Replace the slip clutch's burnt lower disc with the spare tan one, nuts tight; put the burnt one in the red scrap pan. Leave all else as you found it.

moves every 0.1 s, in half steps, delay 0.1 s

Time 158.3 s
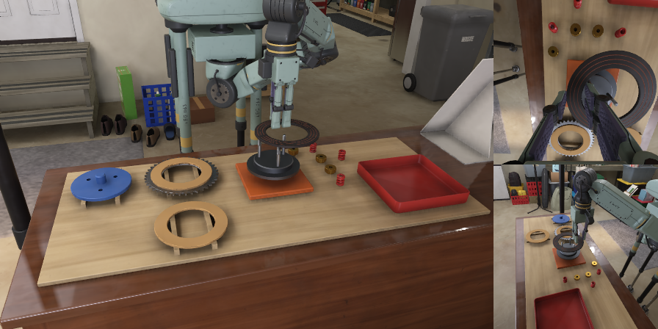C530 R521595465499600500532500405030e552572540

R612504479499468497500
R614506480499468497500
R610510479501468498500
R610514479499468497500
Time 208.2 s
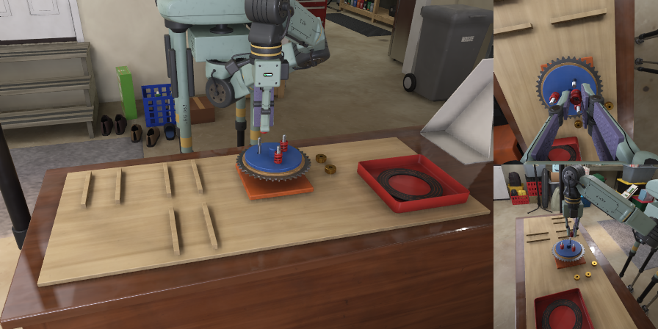C530 R509594456501600500493500600017e544570530

hold
R500500500
hold
R502502501
R502508501
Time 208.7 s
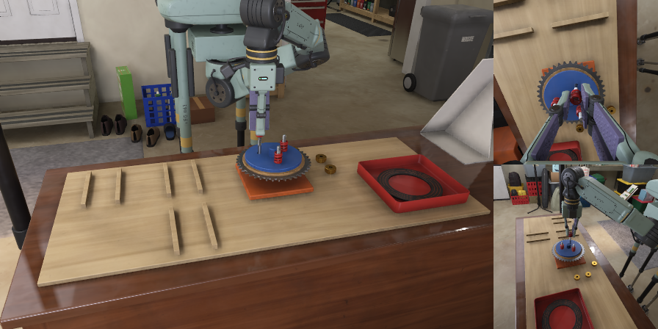C530 R508595455500600500494500600017e544571529

R501514503
R499524502
R500534500
R500540500
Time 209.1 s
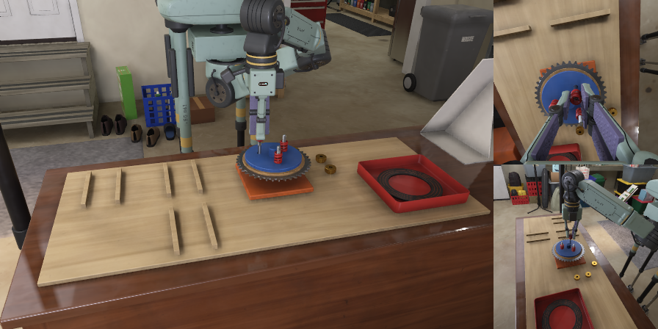C530 R508599455500600500493500600017e545572530

R500538500
R500528500
R500516500
R500506500
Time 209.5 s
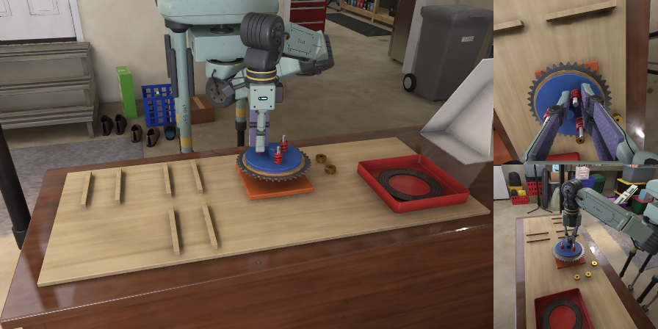C530 R508606455500600500493500600017e548575530

hold
hold
R500502500502500501512
hold
hold
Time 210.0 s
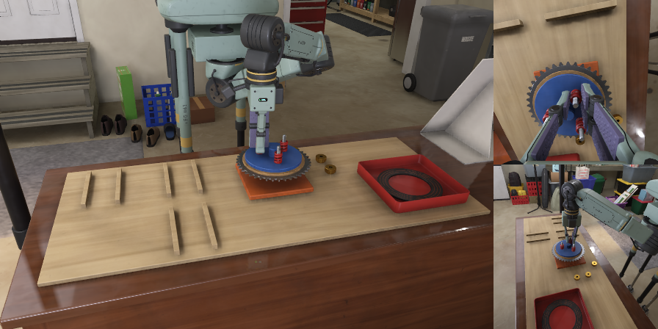C530 R508607455500600501493499600019e548576530

hold
hold
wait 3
R500486500
R500470500
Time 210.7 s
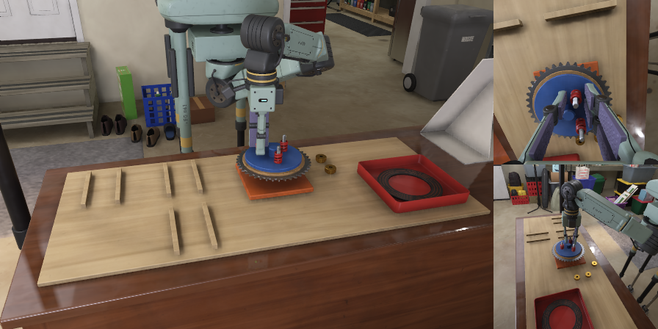C530 R508607455500600501493499600029e548576530

R500458500
R501454503498498499505
R509460511498482499500
R521470526500460500500
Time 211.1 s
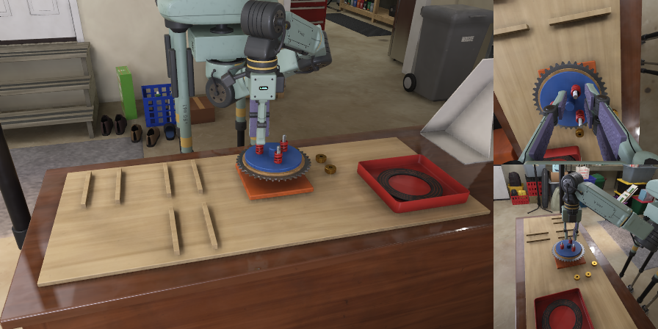C530 R508599455500600500493500600030e546572530

R540486546500434500500e522472562
R553500565500416500500e540486578
R563514579500404500500e552504586
R565526580501398503500e550508594
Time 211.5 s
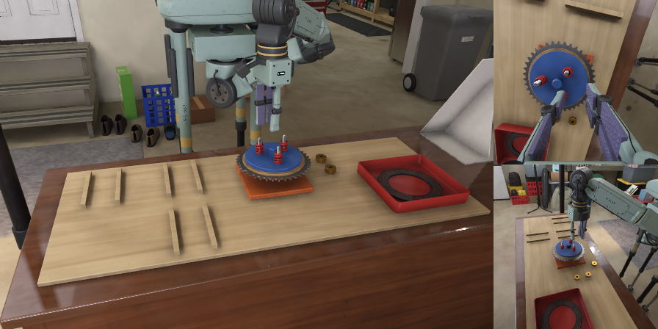C530 R517596467500600499444501583034e553568546

R562544575501394503500e547520589
R558560569502392501500e539520588
R542574551502398501500e535532566
R527580534502408501500e527532547
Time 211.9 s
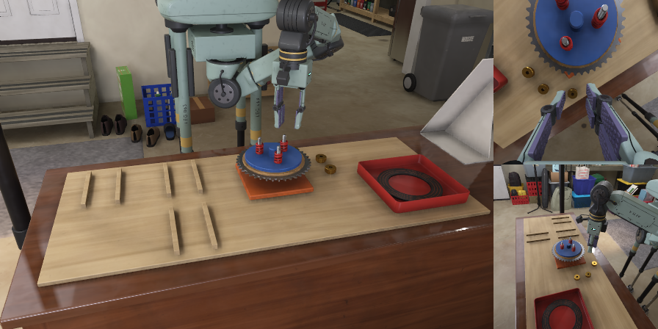C530 R528604481500600499404500529034e560571561

R513570517502428501500e515520530
R506550508500448500500e510516514
R501524503500474500500e508516501
R500508500500492500500
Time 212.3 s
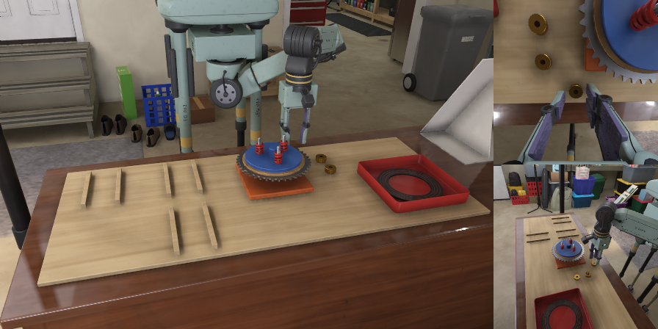C530 R532618485500600500403500475034e564576568

hold
hold
R500516500
R499530502
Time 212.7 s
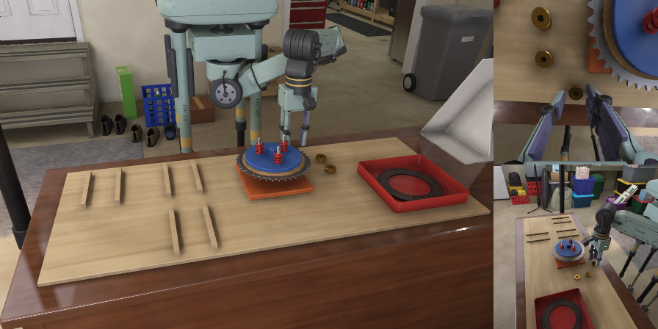C530 R532619486500600500404500471034e564577568

R499528502
R502518501500500500482
R500508500
hold
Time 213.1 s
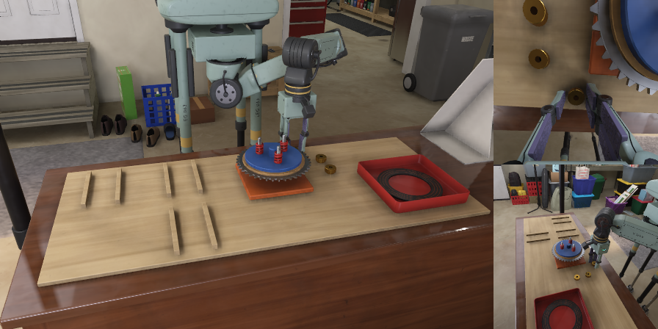C530 R532625486500600500404500472033e565579568

hold
hold
hold
hold
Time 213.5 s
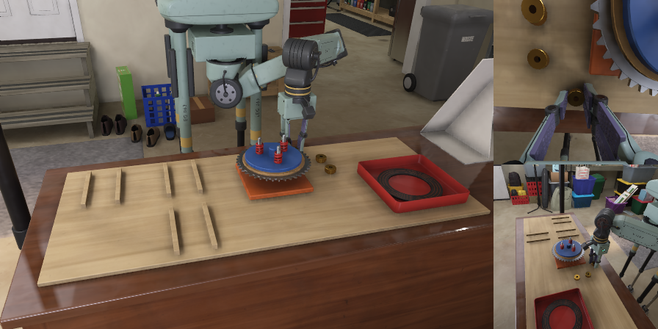C530 R532625486500600500404500472025e565580568

hold
hold
hold
R500474500500498500500
R501446498500490500500
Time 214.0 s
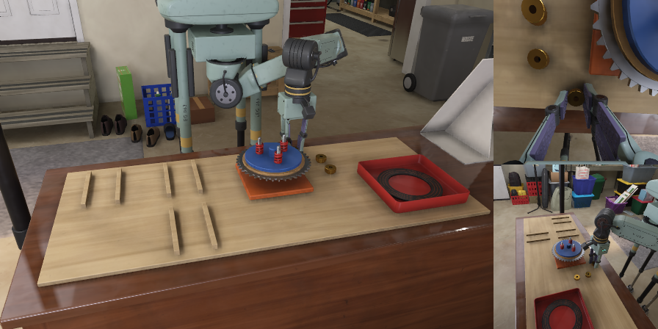C530 R532625486500600500404500472025e565580568

R495414488500452500500e481468479
R490396472500412500500e470456463
R480400443500392500500e461454433
R469416419500384500500e452464407
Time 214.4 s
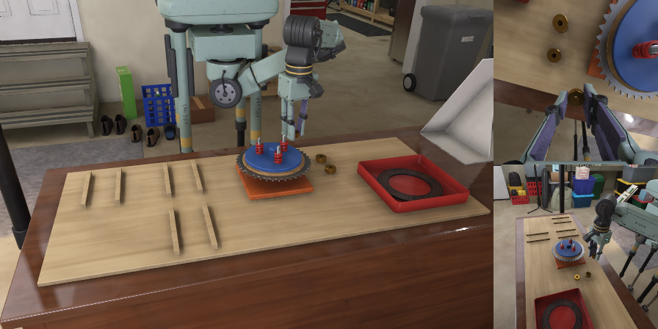C530 R531609483500600500419500442025e561573564

R464442398500384500500e448482387
R460462384500382500500e437486383
R458482382500386500500e432496386
R460496390499394497500e429498400
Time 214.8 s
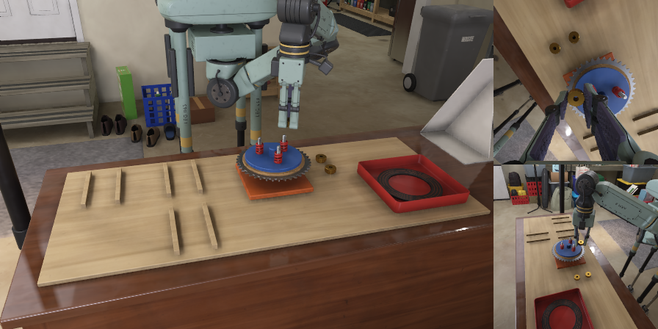C530 R523594460499600501499501400025e547567536

R470512417499416497500
R483520448497442497500
R495516477496470499500
R499508491
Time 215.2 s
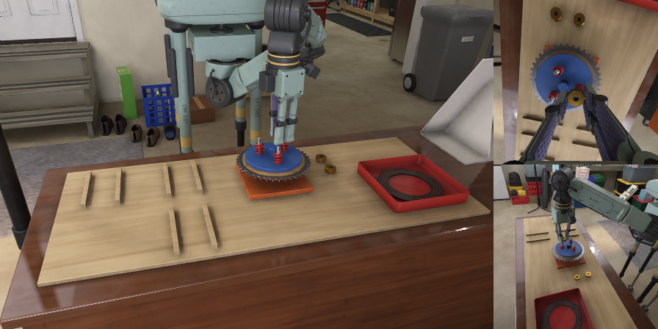C530 R518596446500600501548501412025e539567527

hold
hold
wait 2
R500502500
R500506500
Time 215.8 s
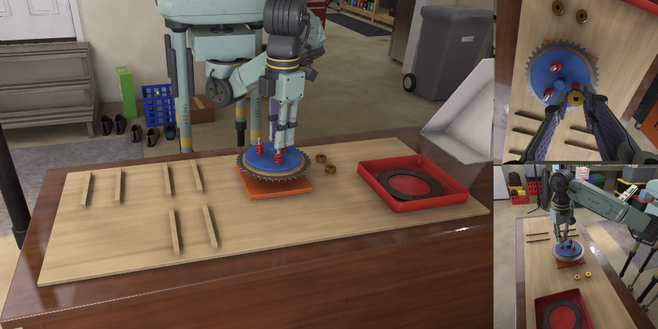C530 R518597444500600500552500415025e539568526

R500510500
R500510500
R500510500
R500508500
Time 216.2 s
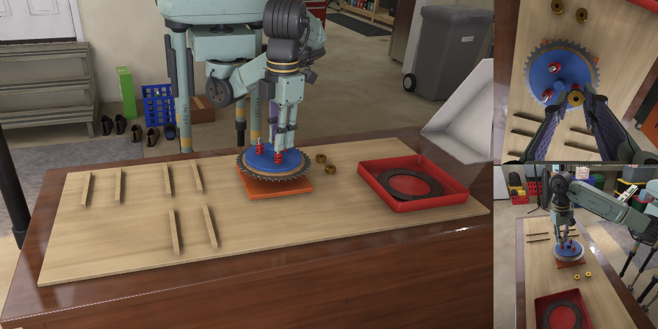C530 R518599444500600500552500415025e540568527

R500508500
R500508500
R500508500
hold
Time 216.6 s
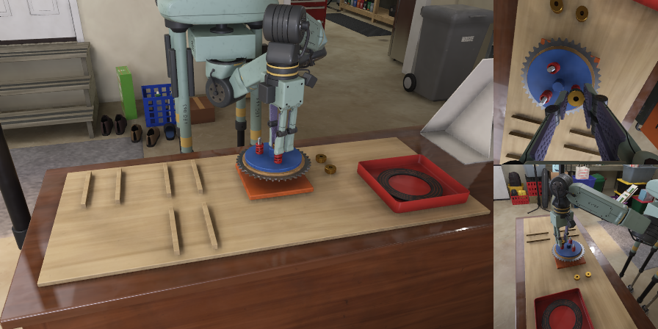C530 R518600444500600500552500415025e541569527

hold
R500502500500550500500
R500502500500600500500
R500502500500622500500
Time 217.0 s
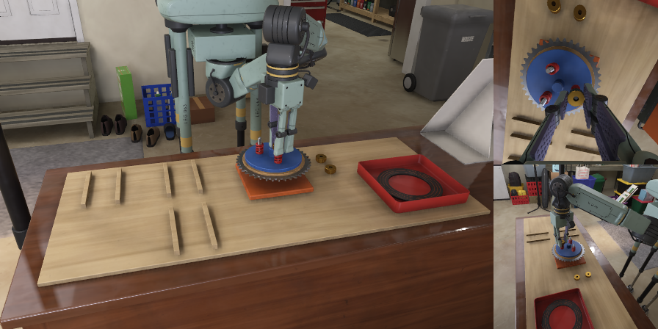C530 R518601444500600500541500409025e541570527

R500502500500622500500
R500502500500626500500
R500502500500624500500
R500502500500626500500
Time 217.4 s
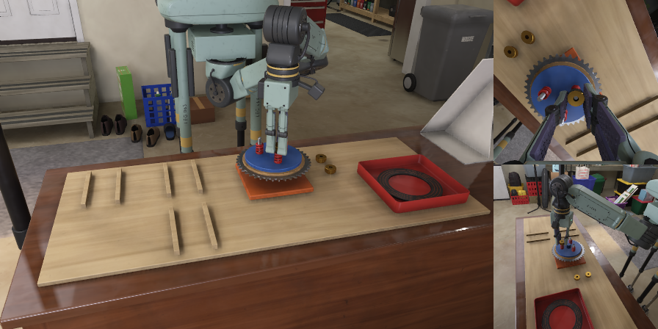C530 R518601444500600500456500410025e542574524

R500502500500622500500
R500502500500622500500
R498502499500624500500
R498502499500626500500
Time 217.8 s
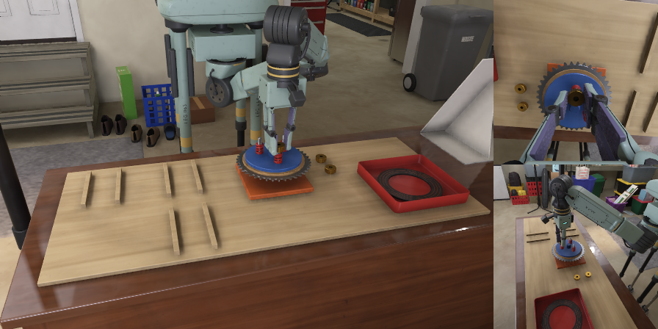C530 R518601444500600500402500479025e543578522

R498502499500622500500
R498502499500624500500e501506498
R498502499498624499500
R498502499498626499500e502500501
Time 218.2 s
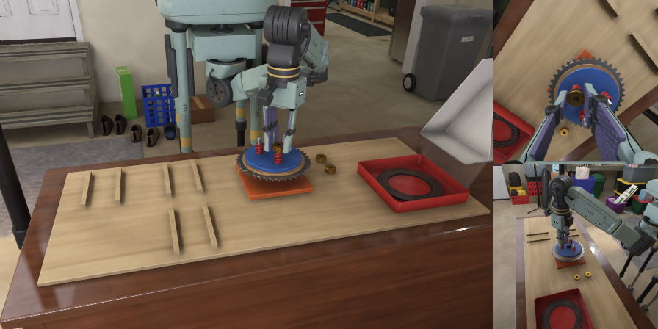C530 R518601444500600500423500563025e543580521

R497502501500622500500e501498503
R497502501500622500500
R497502501500624500500e501500503
R497502501500622500500
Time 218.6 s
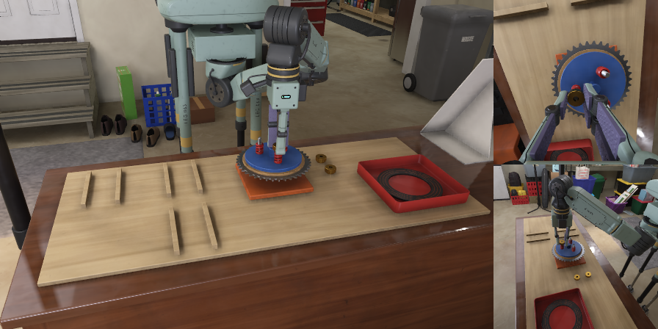C530 R518601444500600500503500600025e543581521

R497502501500624500500e501500503
R499502502500624500500
R499502502500624500500e501498503
R499502502500624500500
